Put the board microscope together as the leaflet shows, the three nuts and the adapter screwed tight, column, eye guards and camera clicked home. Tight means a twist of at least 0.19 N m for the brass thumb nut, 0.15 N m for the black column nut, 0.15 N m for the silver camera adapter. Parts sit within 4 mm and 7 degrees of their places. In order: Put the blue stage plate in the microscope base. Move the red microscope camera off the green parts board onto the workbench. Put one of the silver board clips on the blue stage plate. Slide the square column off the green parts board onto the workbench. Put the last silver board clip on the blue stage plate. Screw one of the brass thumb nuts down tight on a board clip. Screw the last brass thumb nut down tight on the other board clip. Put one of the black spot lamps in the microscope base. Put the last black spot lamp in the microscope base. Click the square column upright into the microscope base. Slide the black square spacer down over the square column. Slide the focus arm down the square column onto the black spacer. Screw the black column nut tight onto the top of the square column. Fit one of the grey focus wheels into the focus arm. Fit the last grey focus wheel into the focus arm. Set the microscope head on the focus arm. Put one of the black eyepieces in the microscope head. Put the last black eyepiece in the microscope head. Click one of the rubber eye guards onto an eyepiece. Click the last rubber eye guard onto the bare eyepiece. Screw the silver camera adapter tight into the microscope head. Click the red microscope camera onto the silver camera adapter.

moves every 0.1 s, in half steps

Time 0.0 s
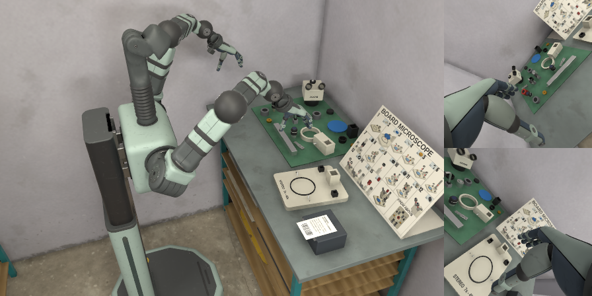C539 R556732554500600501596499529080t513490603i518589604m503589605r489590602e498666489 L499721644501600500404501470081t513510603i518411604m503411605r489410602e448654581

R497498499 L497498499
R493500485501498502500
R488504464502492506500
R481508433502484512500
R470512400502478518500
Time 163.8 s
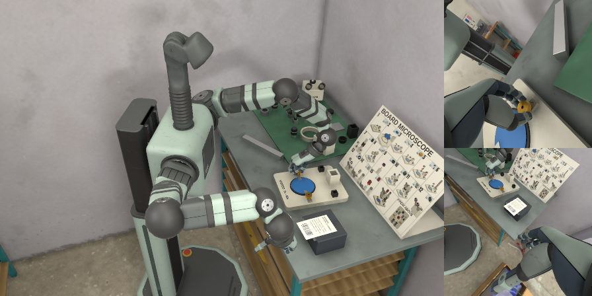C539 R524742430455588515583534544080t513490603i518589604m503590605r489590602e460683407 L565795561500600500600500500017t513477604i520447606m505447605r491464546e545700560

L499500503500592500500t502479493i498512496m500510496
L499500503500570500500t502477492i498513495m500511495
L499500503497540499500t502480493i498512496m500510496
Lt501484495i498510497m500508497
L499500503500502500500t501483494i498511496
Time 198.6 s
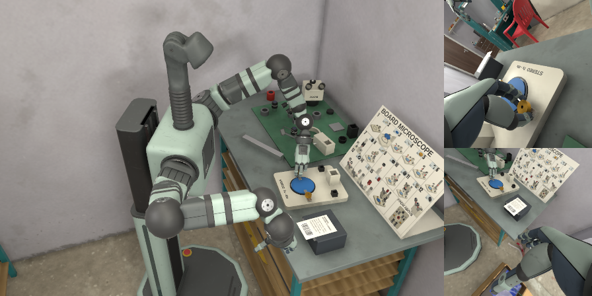C539 R524742430455588515583534544080t513490603i518589604m503590605r489590602e460683407 L566796562500600500511500599020t513478605i520445606m505445606r491466555e542689584

Lt501486496i499508498m500508497r500500498
L498500501500504500500t502477491i498513496m500513494
L499500503500506500500t503476490i498514495m500514493r500500497
L497498505500512500500t503475490i498514495m499514494
L497498505500522500500r500500498
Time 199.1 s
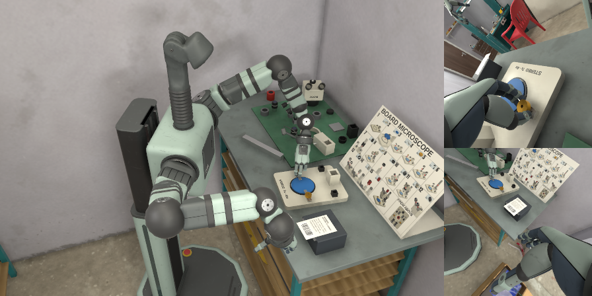C539 R524742430455588515583534544080t513490603i518589604m503590605r489590602e460683407 L566796563500600500517500599016t514475604i520445605m505446605r491466552e542690584

L500498506500536500500t501476490r500500498
L500498506500552500500i498515495r500500498
L499498504500562500500
L499500504500566500500t498478491r500499498
L499498504500568500500
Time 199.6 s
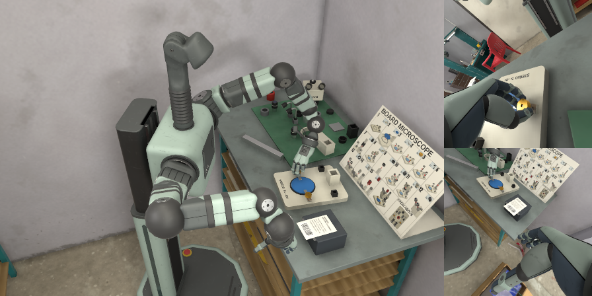C539 R524742430455588516583534544080t513490603i518589604m503590605r489590602e460683407 L566796562500600500560500580015t519473603i521444606m503448605r491466549e545696578

L497498505500570500500t493479491i496517494r500499498
L496500508500568500500
L496500508500558500500i497519493m502508496r500499499
L495500510501544502500
L495498512503526501500t502480492i497522492r500499499
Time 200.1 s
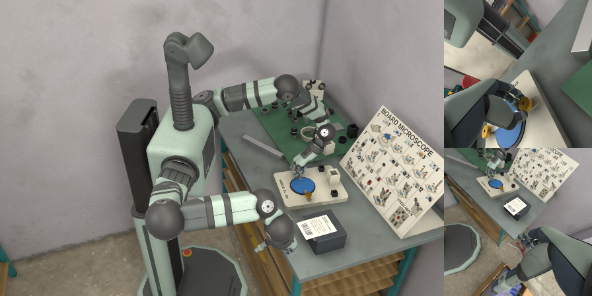C539 R524743429455588516583534544080t513490603i518589604m503590605r489590602e459683407 L567796561500600499592500540009t509470602i521443606m504454603r491464547e547701568

L497498516
Lt509487495i497521492m500505498
hold
Lt510486495i497522492
L497498516t505492498i497511497m500502499
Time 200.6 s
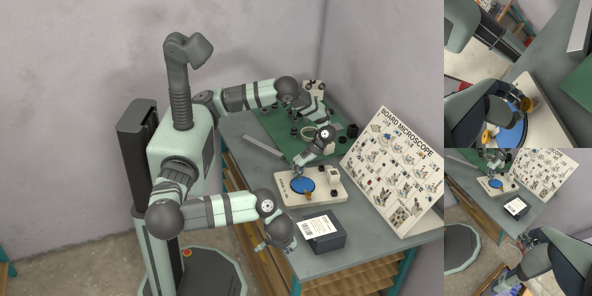C539 R524742430455588516583534544080t513490603i518589604m503590605r489590602e460683407 L566796561500600499594500533003t506466601i522445605m505456603r491464547e547701567

L494498514502496499500t499499500i499499500m500499500
Lt500500499m500498500
L494500513500502500500i500499500
Lt501500499i499499499m500498500
L494498513503502501500t501501500i499499500m500497501
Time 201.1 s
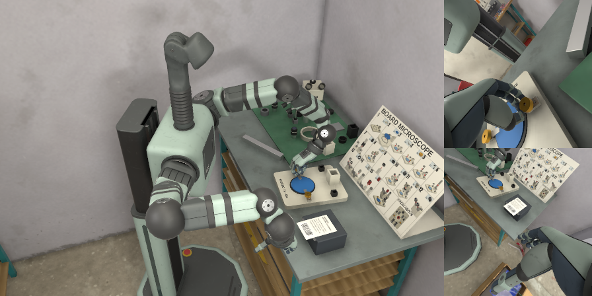C539 R525743430455588516583534544080t513490603i518589604m503590605r489590602e460683407 L566796561501600498594500533007t505468601i520443605m505455602r491464547e547701566

L494498513t501505501i500495500m501492501
Lt505512503i500492500m501483502r500501504
Lt508515503i500494500m501480502r500503505
Li500498500m501482502r500502506
Lt504504501i500502500m500496501r500501505
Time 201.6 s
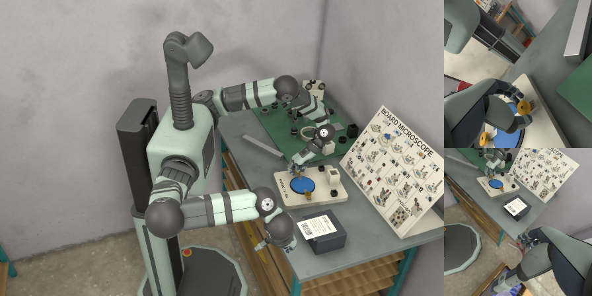C539 R524742431455588515583534544080t513490603i518589604m503590605r489590602e460683407 L565796563500600500594500533034t512482604i520436605m506436605r491466552e547701566

Lt501501501i500502500m500502501
L498500501500498500500i500502500r500500502
L498500501500490500500m500503500
L497498503500478500500
L496498506499454498500
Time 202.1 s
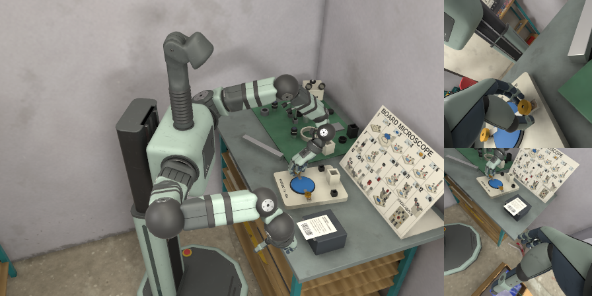C539 R524742430455588516583534544080t513490603i518589604m503590605r489590602e460683407 L566796562500600500591500541033t512483605i520438605m506438605r491466555e547700568

L498498507501432497500
L497498505502422499500
L497498503500422500500e487472552
L498498501499434498500
L498498501499450498500
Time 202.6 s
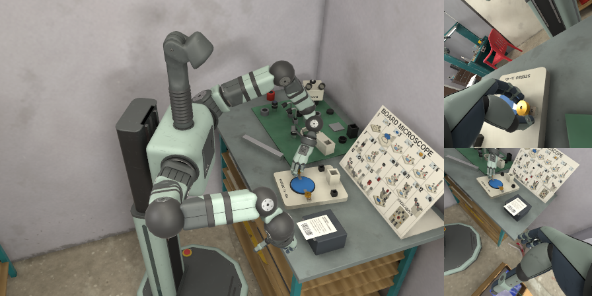C539 R524742430455588515583534544080t513490603i518589604m503590605r489590602e460683407 L565796563501600500547499588032t512483605i520438605m506439605r491466555e544693580

L498498501500472500500
hold
hold
hold
L499500503t500496500i500504500m500504500
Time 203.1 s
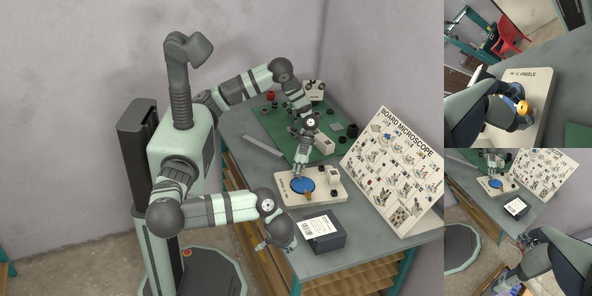C539 R524742430455588515583534544080t513490603i518589604m503590605r489590602e460683407 L566796563500600500535499594032t512483605i520438605m506439605r491466555e543691582

L501502502t500494500i500505500m500505500
L501500502498502501500i500505500m500505500
Lt500494500i500506500m500505500
Lt500495500i500506500m500503500
Lt500499500i500502500m500501500
Lt501489496i499506498m499506497r500500499
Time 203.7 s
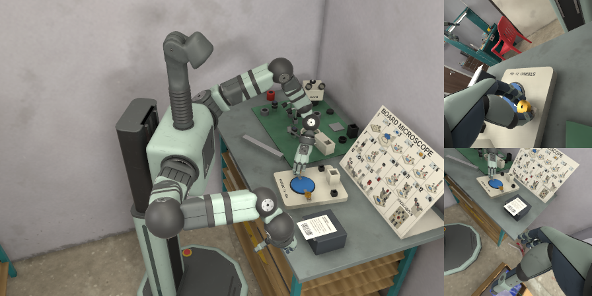C539 R524742430455588515583534544080t513490603i518589604m503590605r489590602e460683407 L566796563500600500536500593021t513477605i520444606m506444606r491466555e543692582

Lt502477491i498511496m499511495r500500498
L499500503499502498500t503470486i497516494m499515493
Lr500500498
L498498501500504500500t503472488i498517494m500515494r500500498
L499498503500506500500r500500498
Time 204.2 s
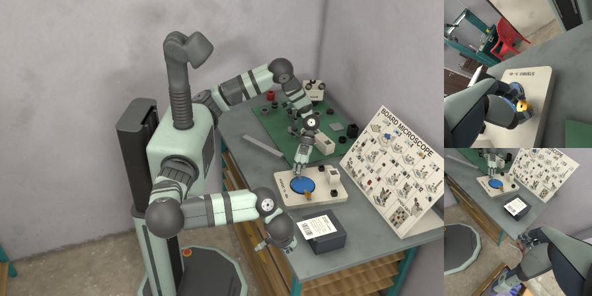C539 R524742430455588515583534544080t513490603i518589604m503590605r489590602e460683407 L566796563501600500538500592017t514474604i521445606m504446605r491466552e543692582

L499500503500512500500r500500498
L499500504500520500500
L499498504500528500500t500473488r500500498
L501500504500534500500
L501500504500536500500r500499498
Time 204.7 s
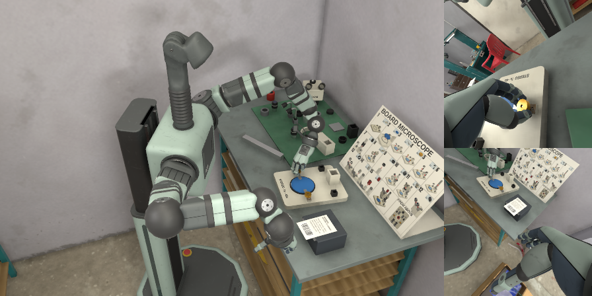C539 R524742430455588516583534544080t513490603i518589604m503590605r489590602e460683407 L566796563500600499556500583016t514474604i522445605m505445605r491466549e545695580

L499498504500536500500
L499500504500536500500
L499500504500536500500t499473488i496517494r500499499
L497500505502532499500
L497500505502524499500t496474488i496518493m500513494r500499499
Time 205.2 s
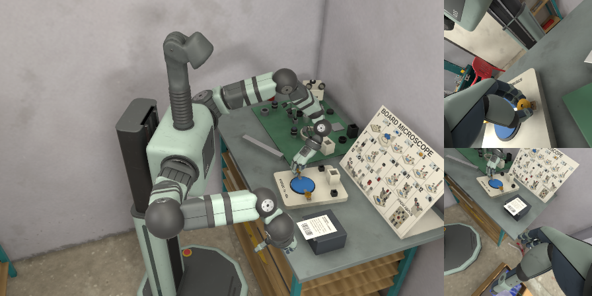C539 R524742430455588516583534544080t513490603i518589604m503590605r489590602e460683407 L566796563500600500580500559015t518473604i521444606m504447605r491465548e546698574

L498500507500514500500
Lt494474488m501512494
hold
Lt492474488
Lt497481493i498514496m500509496
Lt497493498i499505499m500503499
Lt500501500i500499500m499500500
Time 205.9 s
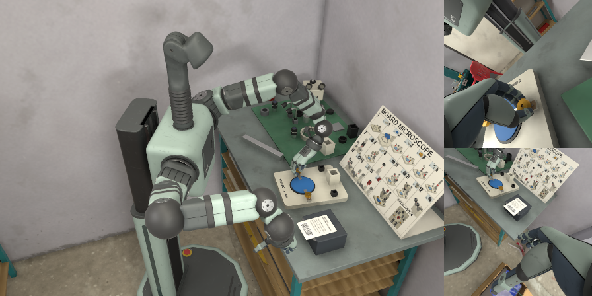C539 R524742430455588516583534544080t513490603i518589604m503590605r489590602e460683407 L566796563500600499583500556016t519474604i520443606m504446605r491464547e546699573

hold
Lm501500500
L497500505t499501500i500500499m501499500
Lt499503500i500498500m501497500
Lt498509500i500494499m501493499r500501502
Lt496508500m501493499r500501504
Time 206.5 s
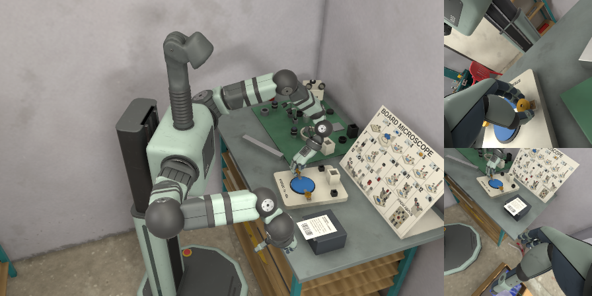C539 R524742430455588515583534544080t513490603i518589604m503590605r489590602e460683407 L566796563500600499583500556025t518478604i520439606m504441605r491464547e546699573

Lt496505500i500498500m502494499r500501504
Lt496502500i500501500m501499500r500501505
L496498499500498500500i500502500r500501504
L496498499500496500500m500502501r500501504
Lr500500502
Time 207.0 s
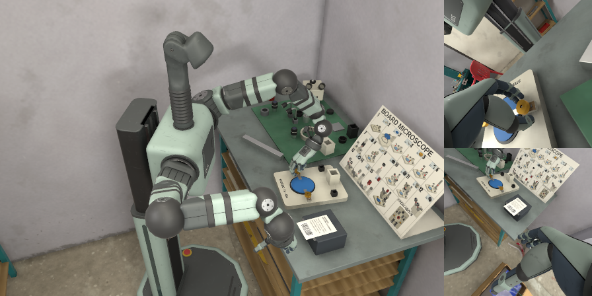C539 R524742430455588515583534544080t513490603i518589604m503590605r489590602e460683407 L566796563500600500582500557033t513483604i520438605m506438605r491466554e546699573

L498500501499502498500
hold
L498498501500502500500
hold
hold
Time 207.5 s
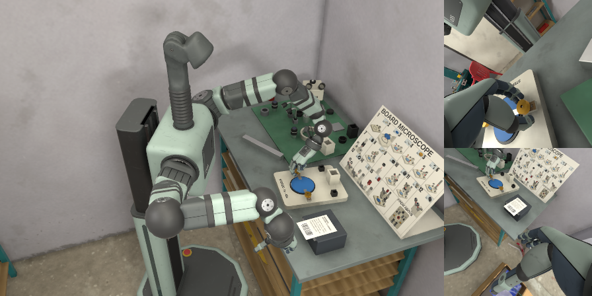C539 R524742430455588515583534544080t513490603i518589604m503590605r489590602e460683407 L566796563500600500583500556033t513483604i520438605m506438606r491466555e546698573

L496488501t500502500i500498500m500498499
L499476503500502500500
L499470503m500498500
L498474501
L498484501
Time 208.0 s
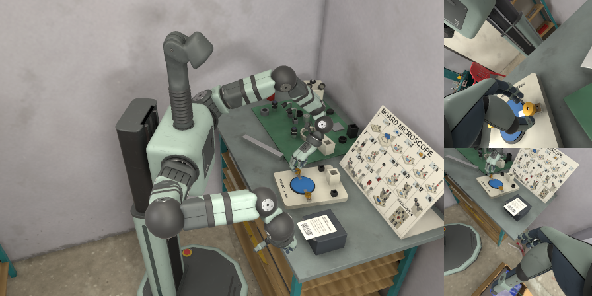C539 R524742430455588515583534544080t513490603i518589604m503590605r489590602e460683407 L566791563500600500583500556036t513485604i520436605m506436605r491466555e545695573

hold
hold
hold
L507494517498490494500
L522486535496478487500
L537478562496460480500
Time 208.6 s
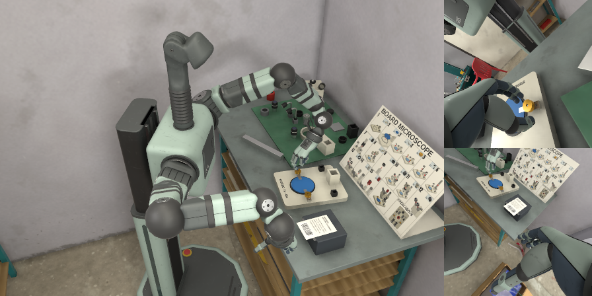C539 R524742430455588516583534544080t513490603i518589604m503590605r489590602e460683407 L569789567505600499578497562037t513485604i520436605m506436605r491466555e544692576

L546472584495446478500
L542474592493442479500
L532480586492444482500
L519488565494456487500
L510492543496472493500
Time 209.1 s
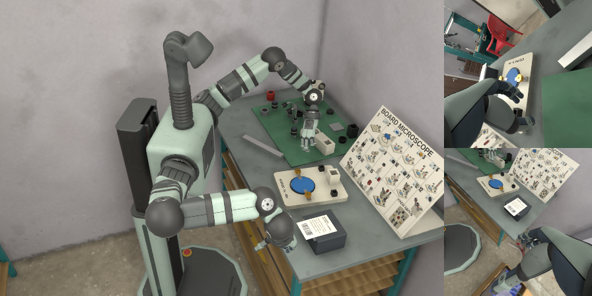C539 R524742431455588515583534544080t513490603i518589604m503590605r489590602e460683407 L579783588522598500539492592037t513485604i520436605m506436605r491466555e538687596

L504496520499486496500
L500498506499496498500
hold
hold
B499501500
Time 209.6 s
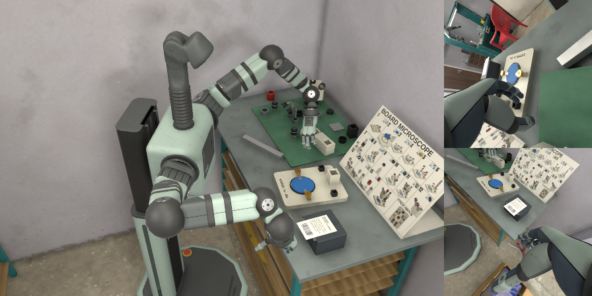C539 R524742430455588515583535544080t513490603i518589604m503590605r489590602e460683407 L580783591524597500533492594037t513485604i520436605m506436605r491466555e537687598

B495505500
B486513500
B475522500
B466530501
B460537501
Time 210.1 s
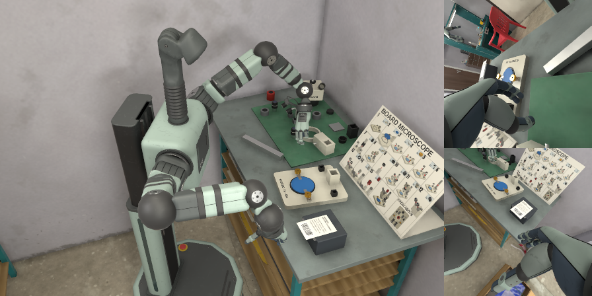C539 R517743440455588516583535544080t513490603i518589604m503590605r489590602e452683417 L572783601524597500533492594037t513485604i520436605m506436605r491466555e529687609

B457541501
B455541501
B456539501
B460536500
B467531500
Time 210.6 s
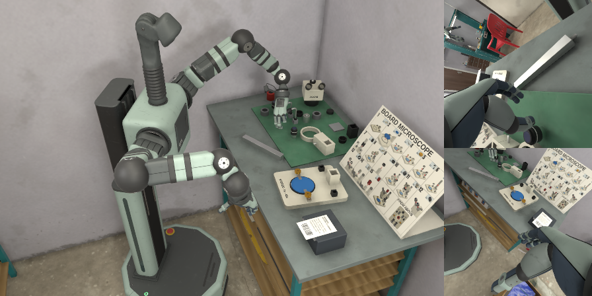C539 R498742468455588515583534544080t513490603i518589604m503590605r489590602e434683444 L553783628524597500533492594037t513485604i520436605m506436605r491466555e510687635

B475524500
B484515501
hold
hold
L501496497500498500500 B500500500
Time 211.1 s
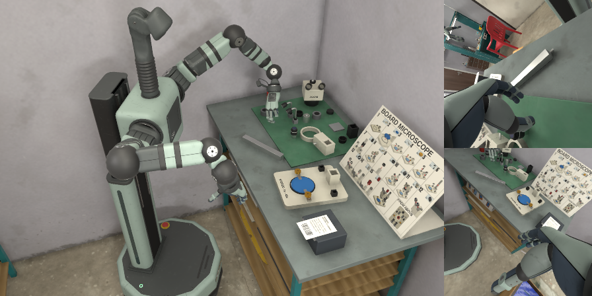C539 R493742476455588515583535544080t513490603i518589604m503590605r489590602e429683452 L548783637524597500533492594037t513485604i520436605m506436605r491466555e504687644

L505492515499488496500t500499500m500501500
L511484541497476490500t500494499i500502500m500503499r500500499
L527474565495458483500t500499500i500501500m500501500r501500500
L543466581493444479500t500497500i500501500m500502500r501500500
L545466582493442479500t500492499i500504499m500504499r500500499
